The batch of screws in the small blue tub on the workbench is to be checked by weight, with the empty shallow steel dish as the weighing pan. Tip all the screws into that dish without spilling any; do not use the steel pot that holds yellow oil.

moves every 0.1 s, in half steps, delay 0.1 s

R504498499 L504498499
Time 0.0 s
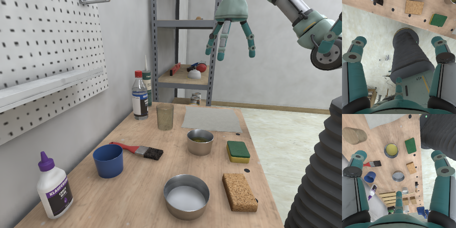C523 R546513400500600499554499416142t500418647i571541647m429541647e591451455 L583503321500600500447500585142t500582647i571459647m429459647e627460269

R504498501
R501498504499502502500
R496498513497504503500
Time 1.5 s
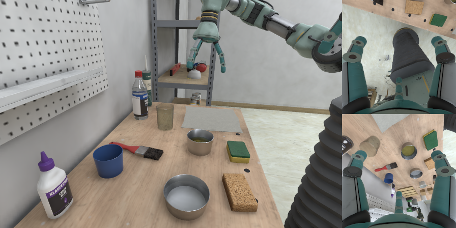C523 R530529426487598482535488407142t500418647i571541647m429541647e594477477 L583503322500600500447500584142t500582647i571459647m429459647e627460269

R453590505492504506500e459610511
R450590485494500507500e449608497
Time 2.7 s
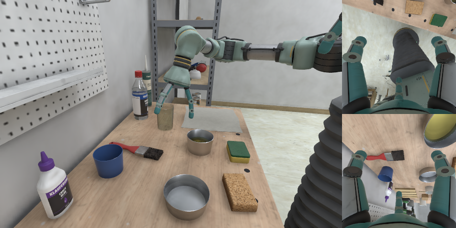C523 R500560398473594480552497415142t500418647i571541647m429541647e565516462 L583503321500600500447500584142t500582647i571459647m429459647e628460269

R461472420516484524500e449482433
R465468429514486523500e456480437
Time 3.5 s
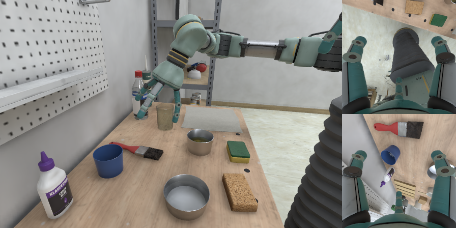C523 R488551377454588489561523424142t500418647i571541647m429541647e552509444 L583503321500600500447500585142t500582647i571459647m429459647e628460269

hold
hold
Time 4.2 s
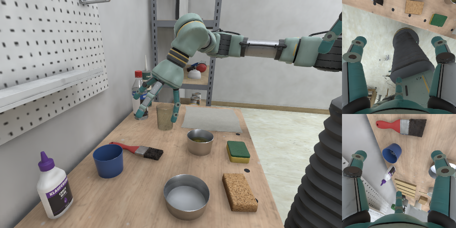C523 R487550376453587489561524425142t500418647i571541647m429541647e551509443 L583503321500600500447500584142t500582647i571459647m429459647e628460269

hold
hold
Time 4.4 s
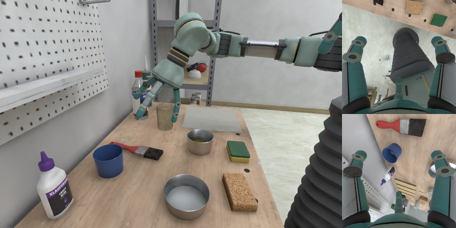C523 R487549376453587489561524425142t500418647i571541647m429541647e551509443 L583503321500600500447500584142t500582647i571459647m429459647e628460269

hold
R500498500t500501500i499500500m501500500
R478506496t500505500i496498500m504498500
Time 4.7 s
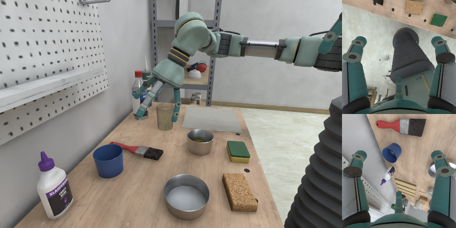C523 R488549376453587489561524425142t500418647i571541647m429541647e551509443 L583503321500600500447500584142t500582647i571459647m429459647e628460269

R455514491
R427526487t500504500i496498500m504498500
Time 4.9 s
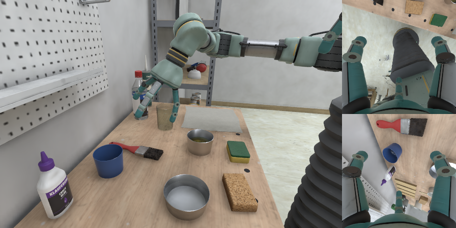C523 R484550376453587489561524425139t500422647i567539647m433539647e550509441 L583503322500600500447500584142t500582647i571459647m429459647e628460269

R413534485t500503500i497498500m503498500
R408544485t500503500i497498500m503498500
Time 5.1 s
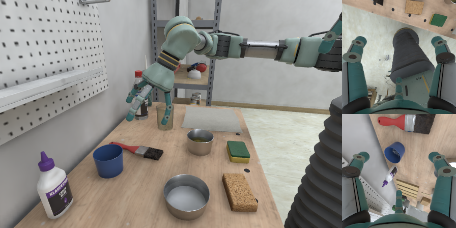C523 R479553375453588489562524425136t500424647i566538647m434538647e549510439 L583503322500600500447500584142t500582647i571459647m429459647e628460269

R415548485t500502501i496497501m504497501
R426552489501498502500t500512502i484490503m516490503
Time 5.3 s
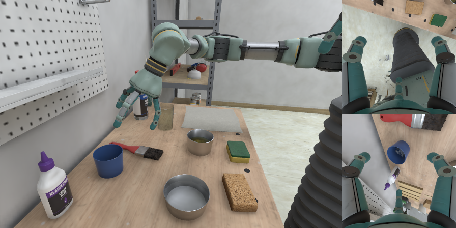C523 R468558373453588489562523425130t500426647i563536647m437536647e546513430 L583503321500600500446500584142t500582647i571459647m429459647e628460269

R440552491t500501501i497498501m503498501
R458550494t500508501i489494501m511494501
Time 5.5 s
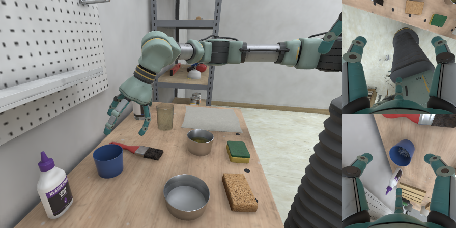C523 R463562372453588489562524425115t500432648i556532649m444532649e545514427 L583503321500600500446500584142t500582647i571459647m429459647e628460269

R475546495t500495498i509505497m491505497
R488530497t500495498
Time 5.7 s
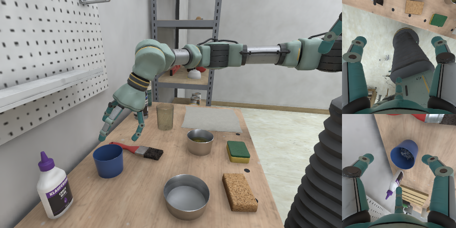C523 R459567372453588489562524425112t500433648i554531649m446531649e543517421 L583503321500600500447500584142t500582647i571459647m429459647e628460269

R497512497
hold
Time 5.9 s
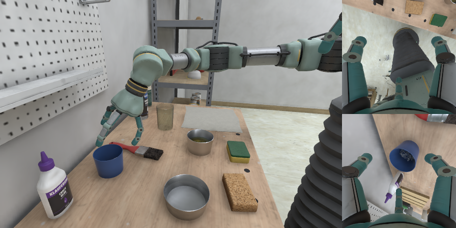C523 R458569371453588489562524426126t500428647i561535647m439535647e543518420 L583503321500600500447500584142t500582647i571459647m429459647e628460269

Ri501501500m499501500
hold
R504500499t500508500i496498500m504498500
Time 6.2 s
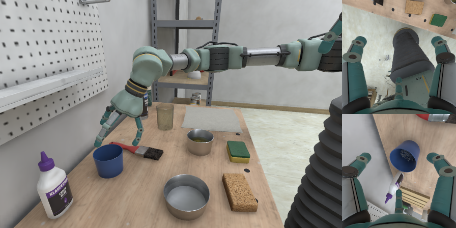C523 R458569371453587489562524425131t500427647i564536646m436536646e543519420 L583503322500600500447500584142t500582647i571459647m429459647e628460269

R501514498t500506500
R497532497i496498500m504498500
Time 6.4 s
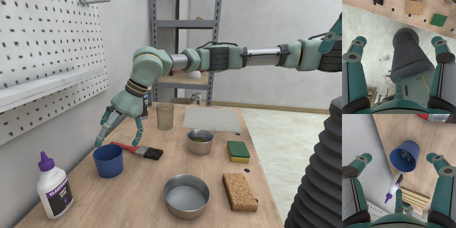C523 R458570371453587489562524425124t500431647i561535647m439535647e543519420 L583503321500600500447500584142t500582647i571459647m429459647e628460269

R491552495t500501500i497498500m503498500
R487564494
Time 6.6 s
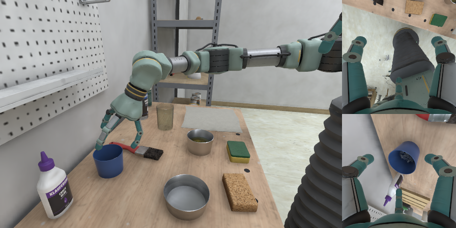C523 R457573371453587489562524425120t500433647i559534647m441534647e543520419 L583503321500600500447500584142t500582647i571459647m429459647e628460269

R487568494i499500500m501500500
R489560495t500504501i492495501m508495501
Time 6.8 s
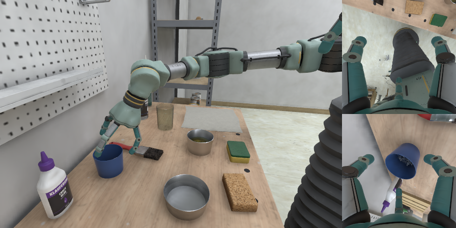C523 R456579371453588489562524425117t500433647i558533646m442533646e543523417 L583503321500600500447500584142t500582647i571459647m429459647e628460269

R493548496t500501500i499500500m501500500
R497536497500502500500t500504501i494496501m506496501
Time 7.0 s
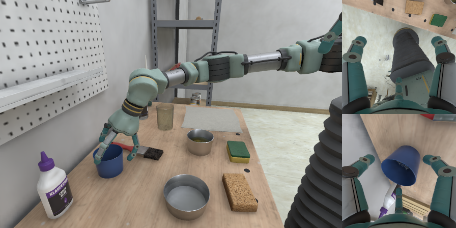C523 R454585370453588489562524425111t500435647i554531647m446531647e543526414 L583503321500600500446500584142t500582647i571459647m429459647e628460269

R500520500t500499499i503502499m497502499
hold
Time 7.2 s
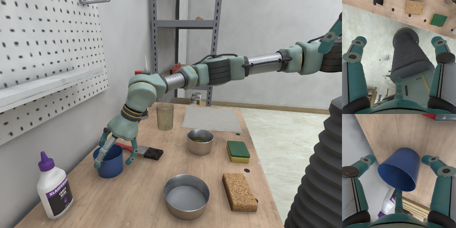C523 R453588370453588489562524425108t500436647i553531647m447531647e543528412 L583503321500600500447500584142t500582647i571459647m429459647e628460269

hold
R504496499t500499500i502501500m498501500
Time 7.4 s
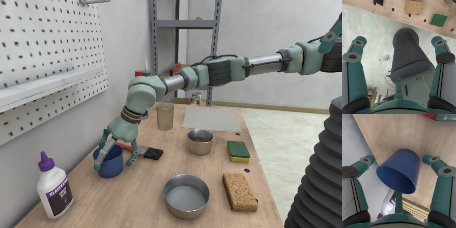C523 R453589370453588490562524425113t500435646i556532646m444532646e543529411 L583503321500600500447500584142t500582647i571459647m429459647e628460269

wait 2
Rt500506500i496497500m504497500
Ri495497500m505497500
